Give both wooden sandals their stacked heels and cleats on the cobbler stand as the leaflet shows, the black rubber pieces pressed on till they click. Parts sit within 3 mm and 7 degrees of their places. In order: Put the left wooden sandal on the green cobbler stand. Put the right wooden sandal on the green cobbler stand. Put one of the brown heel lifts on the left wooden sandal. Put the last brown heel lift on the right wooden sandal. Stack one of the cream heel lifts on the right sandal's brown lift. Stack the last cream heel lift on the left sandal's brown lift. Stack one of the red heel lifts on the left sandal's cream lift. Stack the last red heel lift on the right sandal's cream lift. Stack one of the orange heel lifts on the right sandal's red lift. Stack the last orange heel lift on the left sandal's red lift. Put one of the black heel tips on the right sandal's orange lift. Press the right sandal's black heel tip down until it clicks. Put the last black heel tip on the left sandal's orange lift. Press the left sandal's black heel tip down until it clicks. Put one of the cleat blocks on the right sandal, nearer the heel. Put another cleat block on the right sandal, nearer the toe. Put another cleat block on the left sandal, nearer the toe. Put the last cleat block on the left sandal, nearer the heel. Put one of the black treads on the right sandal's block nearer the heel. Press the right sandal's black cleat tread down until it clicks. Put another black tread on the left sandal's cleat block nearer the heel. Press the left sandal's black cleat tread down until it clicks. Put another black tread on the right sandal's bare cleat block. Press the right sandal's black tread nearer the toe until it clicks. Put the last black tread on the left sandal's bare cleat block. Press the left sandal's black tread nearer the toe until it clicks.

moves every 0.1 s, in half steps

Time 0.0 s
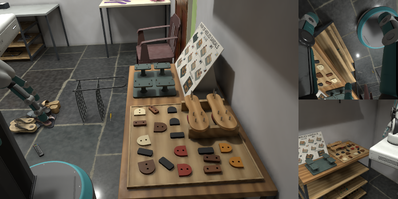C534 R408581361500600500477500597158t500410647i585472647m553573647r447573647l415472647e364447418

R499498502
B503498500
B510492500
B521484500
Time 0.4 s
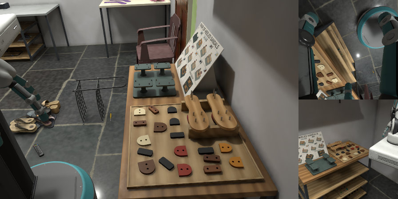C534 R410580360500600500477500597158t500410647i585472647m553573647r447573647l415472647e366447417

B531475500
B539469500
B545464500
B549461500
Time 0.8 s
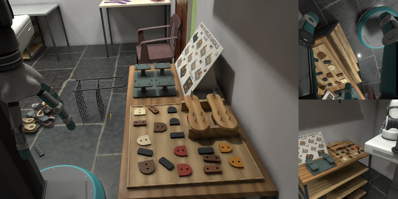C534 R431581350500600500477500597158t500410647i585472647m553573647r447573647l415472647e384447409

B551460500
R500500500 B550461500
B546464500
B541468500
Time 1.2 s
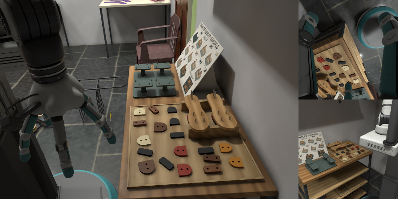C534 R453581340500600500477500597158t500410647i585472647m553573647r447573647l415472647e408447398

B534474500
B525480500
B514488500
hold
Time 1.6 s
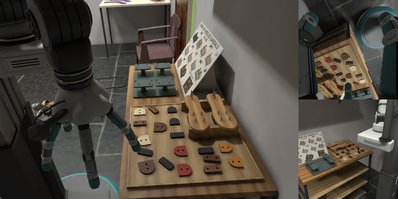C534 R466581334500600500477500597158t500410647i585472647m553573647r447573647l415472647e421446392

hold
hold
hold
hold
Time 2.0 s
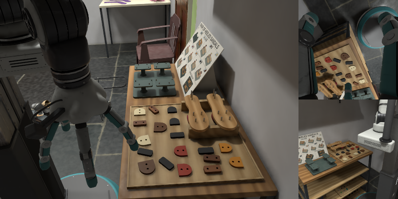C534 R465581334500600500477500597158t500410647i585472647m553573647r447573647l415472647e421447391

hold
hold
hold
R499502502
R499514502e500514500
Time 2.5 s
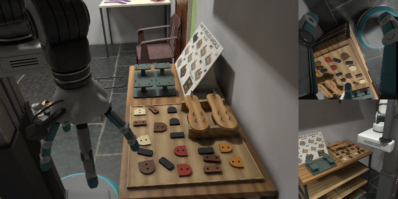C534 R466581334500600500477500597158t500410647i585472647m553573647r447573647l415472647e421447391

R499530502e500532500
R499542502e500542500
R499544502e501544498
R499540502e500542500
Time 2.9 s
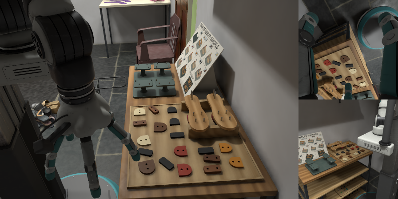C534 R466590334500600500477500597158t500410647i585472647m553573647r447573647l415472647e422455391

R499528502e498536503
R498512499
hold
hold
